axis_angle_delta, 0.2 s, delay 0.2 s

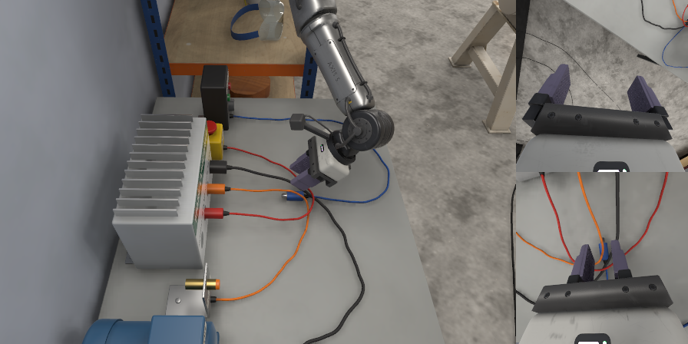R 135 -417 959, -1 -62 -78, -100 1 0, 30. L 479 -54 1308, 11 -30 -95, -95 -32 -1, 94. Camera 623 -511 1569, -63 1 -78, 0 100 1

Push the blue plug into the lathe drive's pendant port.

right position: -0.8 -3.5 -0.6; rotation: 0.75 -0.11 -0.65 0.1; gripper: 0.7
left position: 0.0 0.0 0.0
